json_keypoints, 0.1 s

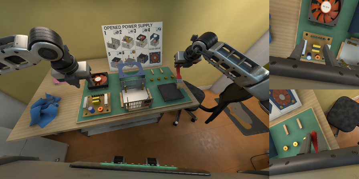R 582 -240 127, 53 0 -85, 3 -100 2, 16. L 383 246 151, 23 6 -97, 24 -97 -1, 51. Base. Head 3 51. Camera 116 3 459, 62 3 -78, 5 -100 0
{"right": {"points": [518.7, -240.0, 228.6, 581.2, -221.3, 126.2, 582.4, -257.7, 126.8]}, "left": {"points": [355.0, 238.1, 267.2, 391.4, 211.1, 150.5, 374.5, 280.1, 150.9]}, "base": [0.0, 0.0, 0.000], "head": [0.046, 0.895]}

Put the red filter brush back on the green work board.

{"right": {"points": [524.4, -246.3, 222.3, 571.1, -233.8, 112.0, 573.1, -253.7, 112.4]}, "left": {"points": [355.4, 238.2, 267.0, 391.8, 211.2, 150.3, 374.8, 280.2, 150.7]}, "head": [0.045, 0.895]}
